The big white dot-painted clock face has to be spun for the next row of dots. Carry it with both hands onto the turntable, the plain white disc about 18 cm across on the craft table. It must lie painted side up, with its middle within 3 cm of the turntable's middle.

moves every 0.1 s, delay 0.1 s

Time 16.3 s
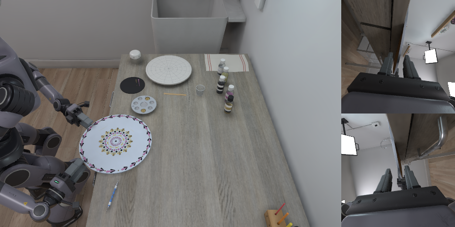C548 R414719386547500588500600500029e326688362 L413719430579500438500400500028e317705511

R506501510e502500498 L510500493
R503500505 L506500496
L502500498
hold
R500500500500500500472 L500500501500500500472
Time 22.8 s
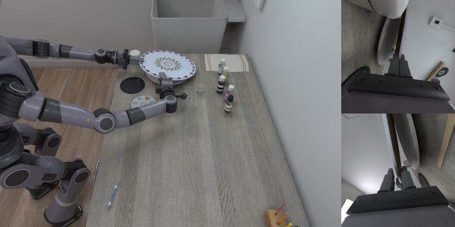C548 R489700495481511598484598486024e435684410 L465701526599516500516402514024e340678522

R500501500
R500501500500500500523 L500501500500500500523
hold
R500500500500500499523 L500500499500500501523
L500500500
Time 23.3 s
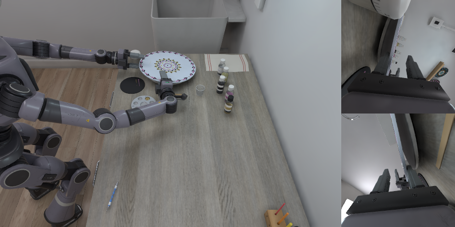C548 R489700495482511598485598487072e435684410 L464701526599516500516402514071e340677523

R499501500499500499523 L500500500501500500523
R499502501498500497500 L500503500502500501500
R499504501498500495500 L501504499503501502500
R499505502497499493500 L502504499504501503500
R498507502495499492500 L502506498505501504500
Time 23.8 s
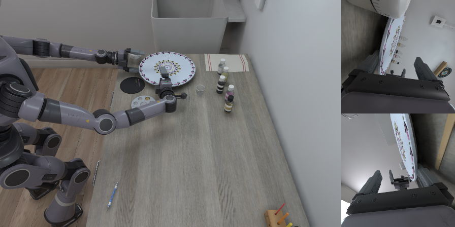C548 R489702496482515597492598483094e435684410 L465703526598519500519402509094e341676523

R498506503495499492500 L502506498506501504500
R498506502496499493500 L502506499506500504500
R499505502497499494500 L501505499504500503500
R499503501498500496500 L500503500502500502500
R500501501499500498500 L500502501
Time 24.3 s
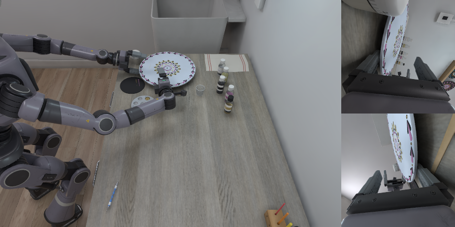C548 R488704497483524596504597476094e435684409 L465705525597525501525403501094e343671523

R500501500
hold
hold
R501500493 L495500499
R503500485 L489501499
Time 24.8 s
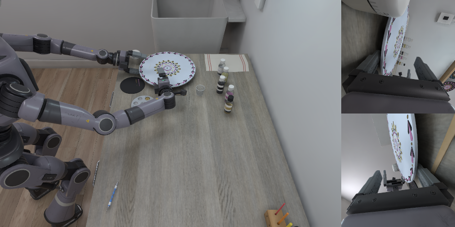C548 R488705496483525595505597476094e435684408 L465705525597525501525403501094e343671524

R505498477 L480500500
R504494474498500500500e499504481 L475497499500501501500
R501482480495500499500 L480485497500501504500
R498472489492501498500 L488473496500501508500
R495475493491506499500 L487466498500500511500
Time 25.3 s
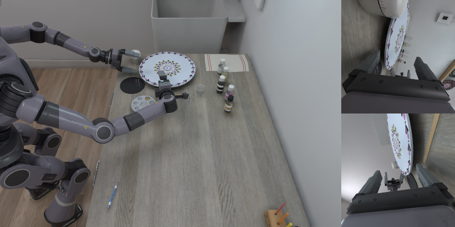C548 R489698486484531594506595469094e436685398 L455699524595530500530405501094e337655537

R492485493492511500500 L480466502500500513500
R490494493493514500500 L472468504500500514500e494418496
R489499493494517500500 L467471505500500513500e489423490
R489501492494518500500 L470477505500500511500e488439487
R489500491495517501500 L477483503500501509500e490458487
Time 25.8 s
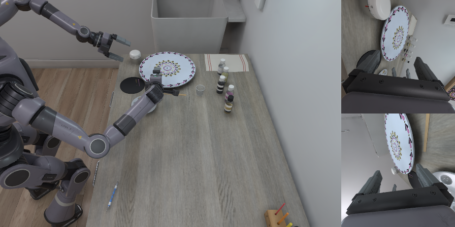C548 R484694482510543590496590457094e432686380 L441683527586550501550414501094e333616536

R490501491495517502500 L488492501
R490502491495517502500 L497497499500500502500
R491502491495518502500
R492502490495518502500 L501499499
R493501489494518503500
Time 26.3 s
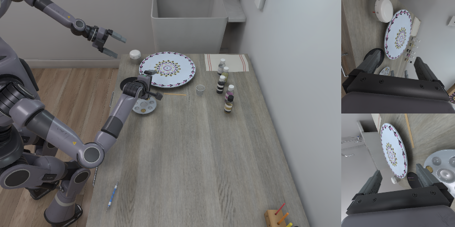C548 R479695477535552578479586453094e430684370 L438681527584554501554416501094e332611533

R492501488495518503500
R492502487495518503500
R493503488495518503500
R494507490496515503500
R495513492498511502500
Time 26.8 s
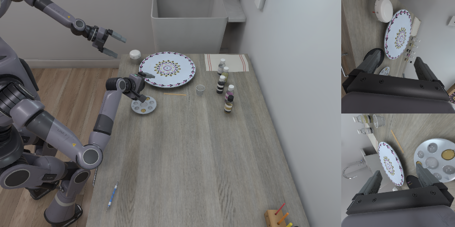C548 R474696471554560559460580456094e427690373 L438681527584554501554416501094e332611533

R497517496499506501500
R499517499
R500510500
hold
R501500500
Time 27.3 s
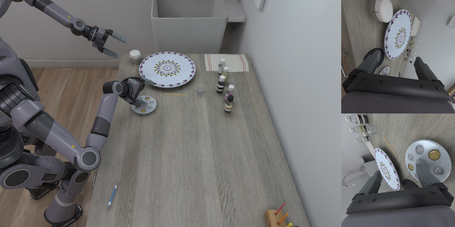C548 R474702470557561556457579457094e424693373 L438681527584554501554416501094e332611533

hold
hold
R501504500
R502508500500500501500
R502510500
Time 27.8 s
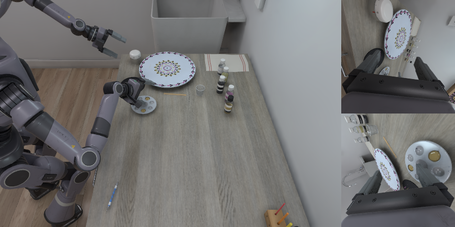C548 R474704470556561556457579457094e424693373 L438681527584554501554416501094e332611533

R502509500
R500506494
R497504487
R494504476
R492504467
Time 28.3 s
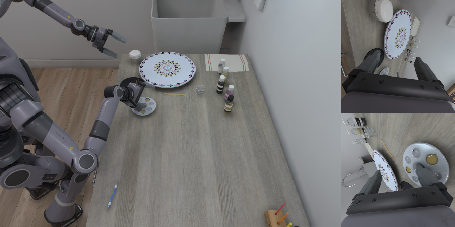C548 R473706464556561556457579457093e422692367 L438681527584554501554416501094e332611533

R491504462e489479459
R491504464e488477461
R493503472e489482471
R495502482e492488482
R498496491499500500500
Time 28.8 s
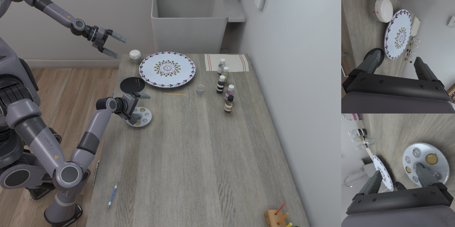C548 R469706449556561556457579457094e416682350 L438681527584554501554416501094e332611533

R499487496
R498473497
R495464496
R492462493e507481494
R491464491e504483493
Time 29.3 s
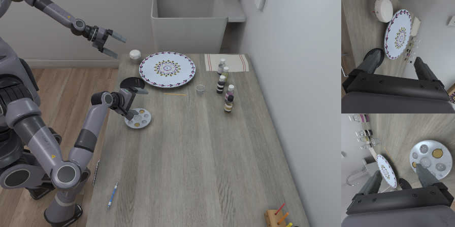C548 R467691446556561556456579457094e419675347 L438681527584554501554416501094e332611533

R492472492
R494481494
R497490497
hold
hold
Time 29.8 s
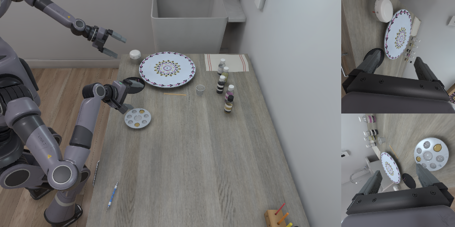C548 R464682443556561556456579457094e419673346 L438681527584554501554416501094e332611533

hold
hold
hold
hold
hold
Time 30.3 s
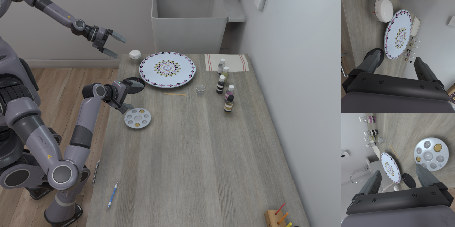C548 R465682443556561556456579457094e419673346 L438681527584554501554416501094e332611533

hold
hold
hold
hold
hold
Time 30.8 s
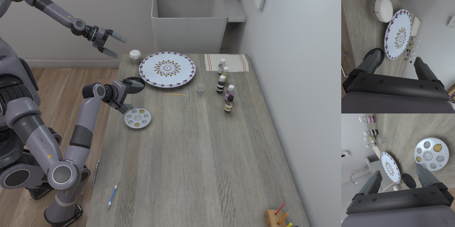C548 R465682443556561556456579457094e419673346 L438681527584554501554416501094e332611533

hold
hold
hold
hold
hold
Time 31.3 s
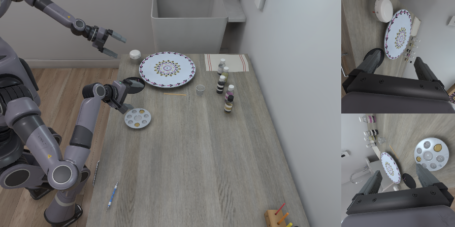C548 R465682443556561556456579457094e419673346 L438681527584554501554416501094e332611533

done
